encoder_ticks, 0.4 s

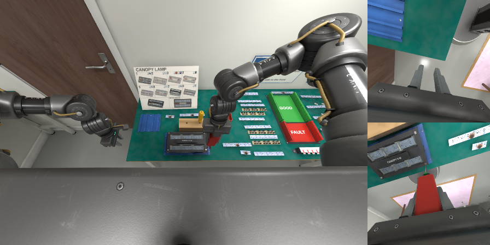R joints 94 18 -119 124 -60 6 16, 323 -138 225, -31 2 -95, -7 -100 0, 42. L joints 80 55 -118 124 -61 -24 -116, 351 350 142, 0 0 -100, -100 -1 0, 27. Torso joints 864. Base. Camera 115 0 782, 48 0 -88, 0 -100 0
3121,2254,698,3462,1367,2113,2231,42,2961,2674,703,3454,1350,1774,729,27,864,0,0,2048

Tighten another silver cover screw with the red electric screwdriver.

3117,2254,697,3458,1368,2114,2228,32,2961,2674,703,3454,1351,1774,729,27,864,0,0,2048
